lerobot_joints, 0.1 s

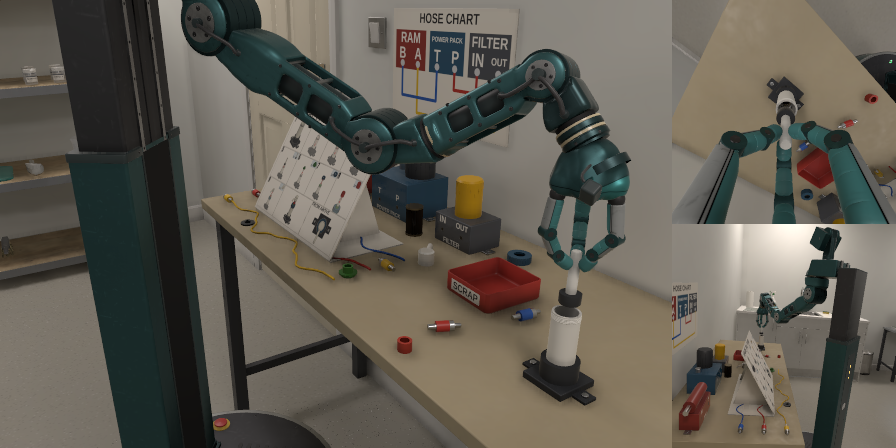R joints 22 53 68 -14 -83 -162, 630 -248 196, 0 0 -100, -73 68 0, 9, tips 0 -11 153, 13 7 152, -11 6 153. Torso joints 621. Base. Camera 418 -1008 527, -14 92 -36, 99 14 -2
{"j1.pos": 21.8, "j2.pos": 53.4, "j3.pos": 67.9, "j4.pos": -13.5, "j5.pos": -83.3, "j6.pos": -162.0, "grip.pos": 6, "thumb_x.pos": 0.0, "thumb_y.pos": -11.2, "thumb_z.pos": 152.6, "index_x.pos": 12.9, "index_y.pos": 7.5, "index_z.pos": 151.8, "middle_x.pos": -10.9, "middle_y.pos": 6.3, "middle_z.pos": 153.1, "t1.pos": 621.5, "forward.pos": 0.0, "left.pos": 0.0, "turn_left.pos": 0.0}

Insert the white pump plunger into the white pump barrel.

{"j1.pos": 22.5, "j2.pos": 53.2, "j3.pos": 68.3, "j4.pos": -12.3, "j5.pos": -83.5, "j6.pos": -162.1, "grip.pos": 0, "thumb_x.pos": 0.0, "thumb_y.pos": -4.9, "thumb_z.pos": 149.6, "index_x.pos": 4.7, "index_y.pos": 3.3, "index_z.pos": 147.4, "middle_x.pos": -1.7, "middle_y.pos": 2.2, "middle_z.pos": 148.0, "t1.pos": 621.5, "forward.pos": 0.0, "left.pos": 0.0, "turn_left.pos": 0.0}
